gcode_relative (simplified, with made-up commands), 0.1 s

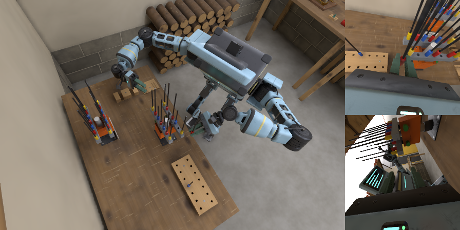R 492 -321 938, -7 100 0, 0 0 -100, 44. L 561 75 996, 70 -44 -57, -53 -85 0, 14. Base. Camera 948 181 1876, -40 -25 -88, -63 78 7

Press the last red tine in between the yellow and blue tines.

T2 G91 G1 X-2.1 Y-17.0 Z2.0 A0.0 B-0.1 C-0.4 S0.0
